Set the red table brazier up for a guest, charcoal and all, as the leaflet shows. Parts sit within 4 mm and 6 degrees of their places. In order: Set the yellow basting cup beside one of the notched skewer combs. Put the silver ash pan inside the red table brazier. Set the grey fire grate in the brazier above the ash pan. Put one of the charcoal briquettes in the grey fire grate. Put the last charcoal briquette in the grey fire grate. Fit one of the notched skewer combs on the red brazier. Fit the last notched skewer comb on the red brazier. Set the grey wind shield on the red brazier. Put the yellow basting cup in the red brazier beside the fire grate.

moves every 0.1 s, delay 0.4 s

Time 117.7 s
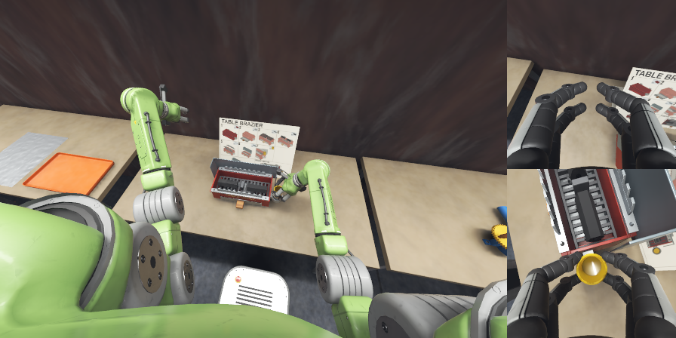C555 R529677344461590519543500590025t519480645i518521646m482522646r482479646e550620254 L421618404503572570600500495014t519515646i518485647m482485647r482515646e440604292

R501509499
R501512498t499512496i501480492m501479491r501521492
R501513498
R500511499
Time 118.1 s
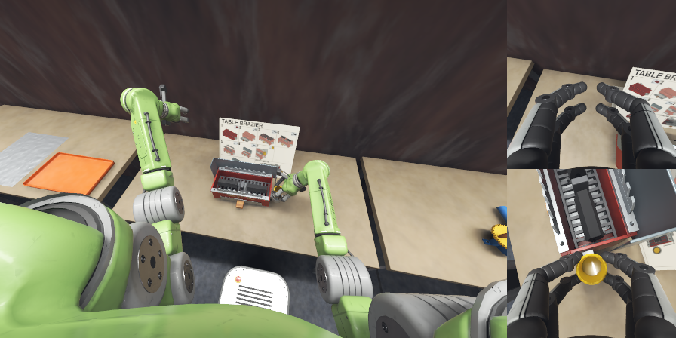C555 R529678344462590519543499590025t519480645i518521646m482522646r482479646e550620254 L421618404503572570600500495014t519515646i518485647m482485647r482515646e440604293

R501508499
R501504499
hold
hold
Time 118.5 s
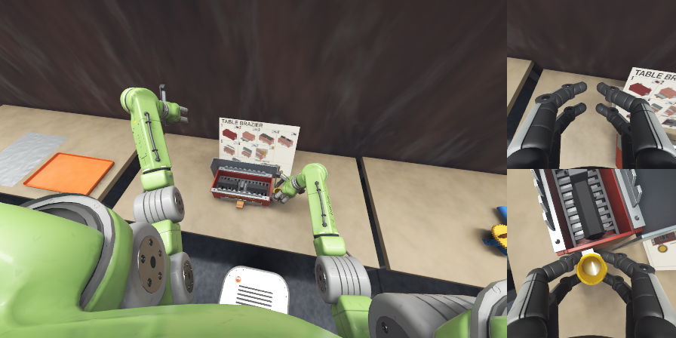C555 R529683344462590519543499590025t518480645i518521645m482522646r482479646e550622254 L421618404503572570600500495014t519515646i518485647m482485647r482515646e440604293

R500501498t500506498i500490497m500489497r500511497
R500502499t500499500i500499500m500499500r500501500
Ri500501500m500501500r500499500
Rt500499500i500501500m500501500r500499500
Rt500498500i500502500m500502500r500499500
R501500498t500497500i500502500m500502500r500498500
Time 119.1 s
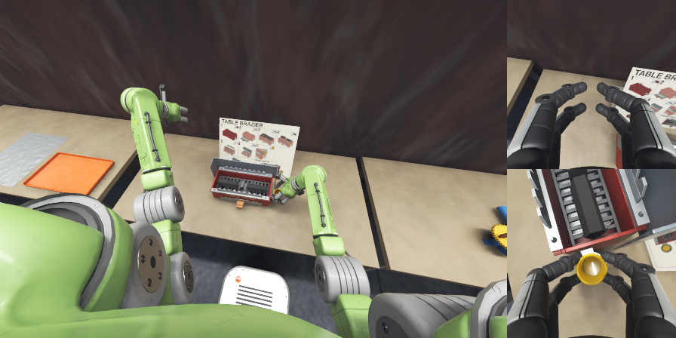C555 R529685344462590520544499590027t519479646i518522646m482522646r482478646e550622255 L421618404503572570600500495014t519515646i518485647m482485647r482515646e440604293

R502496498t500494500i500505500m500506500r500494500
R504489498t500497500i500503500m500503500r500495500
R510482498t500492501i500508501m500508501r500492501
R518478497t500490501i500511501m500510501r500490501
R529477498m500509500
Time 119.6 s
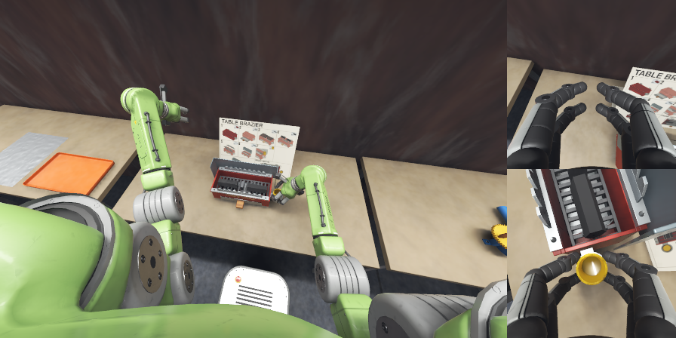C555 R529685343462591519544499590033t519475646i518525646m482525646r482476646e550622254 L421618404503572570600500495014t519515646i518485647m482485647r482515646e440604293

R539479499t500495500
R545481500
R546482500
R539485500r500499500
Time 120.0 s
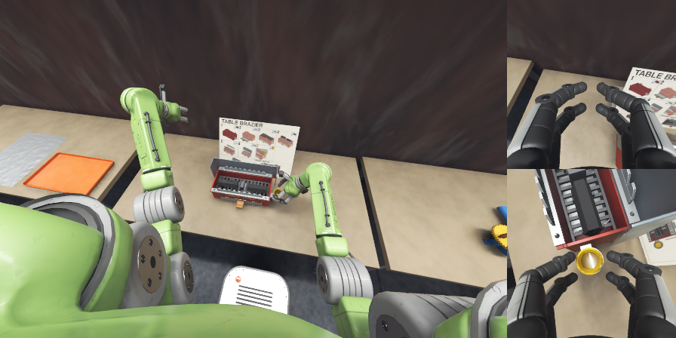C555 R535678343462590520544499590053t519465647i518534647m482535647r482466647e552619254 L421618404503572570600500495014t519515646i518485647m482485647r482515646e440604293

R528490500
R515495499
hold
R500499499
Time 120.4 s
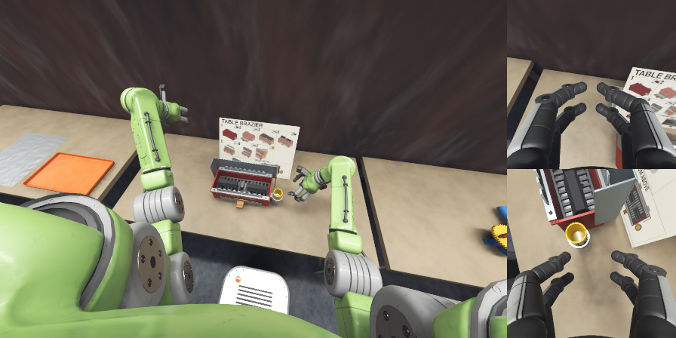C555 R553670343462590520544499590060t519462647i518538647m482538646r482463647e556616257 L421618404503572570600500495014t519515646i518485647m482485647r482515646e440604293

hold
hold
hold
hold
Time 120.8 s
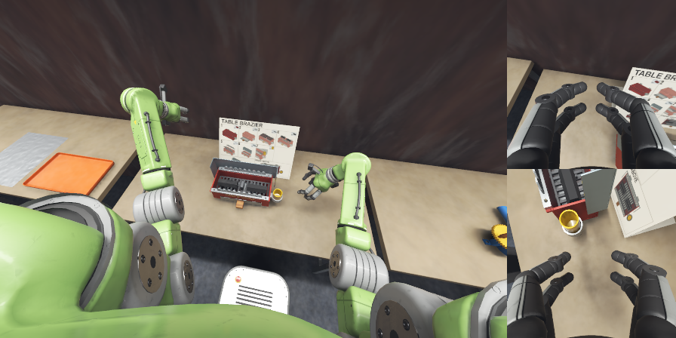C555 R558668343462590519543499590060t519462647i518538647m482538646r482462647e557615258 L421618404503572570600500495014t519515646i518485647m482485647r482515646e440604293

hold
hold
hold
hold
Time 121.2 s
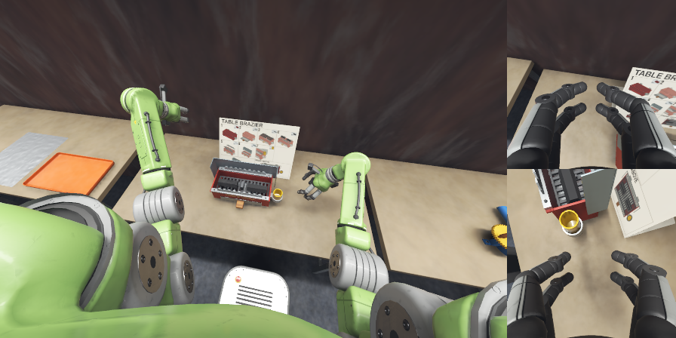C555 R558668343462590519544499590060t519462647i518538647m482538646r482462647e558615258 L421618404503572570600500495014t519515646i518485647m482485647r482515646e440604293

hold
hold
hold
hold
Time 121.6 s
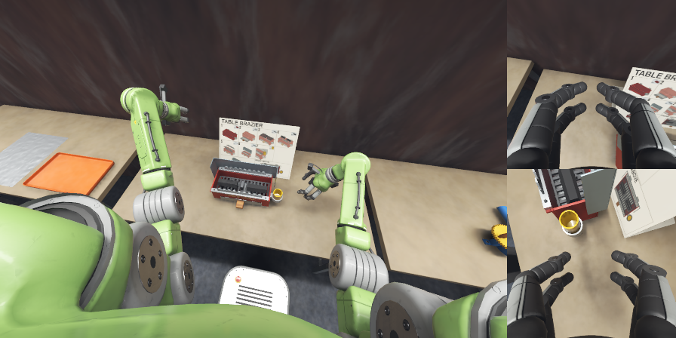C555 R558668343462590519544499590060t519462647i518538647m482538646r482462647e557615258 L421618404503572570600500495014t519515646i518485647m482485647r482515646e440604293

hold
hold
hold
hold
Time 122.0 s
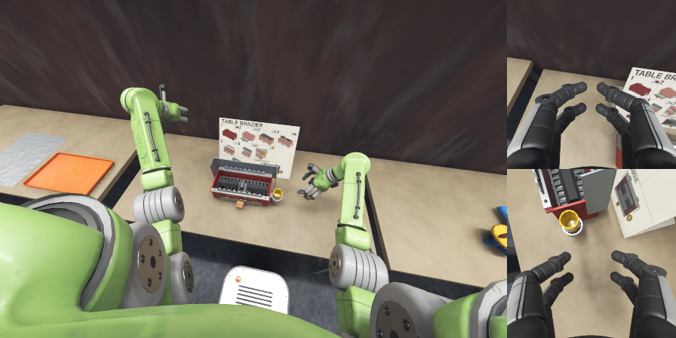C555 R558668343462590519544499590060t519462647i518538647m482538646r482462647e557615258 L421618404503572570600500495014t519515646i518485647m482485647r482515646e440604293

done
